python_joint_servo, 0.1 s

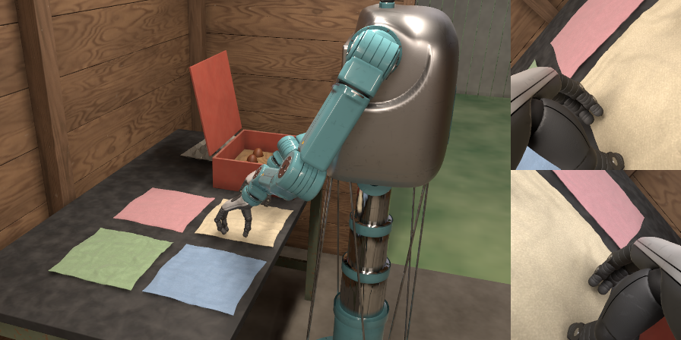R joints 3 12 -37 84 -14 -49 43, 385 -113 825, 0 0 -100, 100 7 0, 50, tips 15 14 124, 21 79 125, 4 79 125. L joints 26 23 -74 82 -6 -53 74, 391 93 825, 0 0 -100, -99 10 0, 50, tips 15 -14 124, 21 -79 125, 4 -79 125. Torso joints 500. Base. Camera -47 1406 1618, 25 -88 -39, -96 -28 1
right.servo_j([0.057, 0.209, -0.652, 1.471, -0.242, -0.853, 0.750])
right.gripper.move(0.050)
right.move_thumb(0.015, 0.014, 0.124)
right.move_index(0.021, 0.079, 0.125)
right.move_middle(0.004, 0.079, 0.125)
left.servo_j([0.446, 0.398, -1.293, 1.425, -0.113, -0.930, 1.289])
left.gripper.move(0.050)
left.move_thumb(0.015, -0.014, 0.124)
left.move_index(0.021, -0.079, 0.125)
left.move_middle(0.004, -0.079, 0.125)
torso.move(0.500)
base.move(0.000, 0.000, 0.000)

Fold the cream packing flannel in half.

right.servo_j([0.061, 0.203, -0.652, 1.451, -0.247, -0.840, 0.754])
right.move_thumb(0.016, 0.014, 0.124)
right.move_index(0.022, 0.079, 0.125)
left.servo_j([0.443, 0.392, -1.292, 1.408, -0.119, -0.918, 1.293])
left.move_thumb(0.015, -0.015, 0.125)
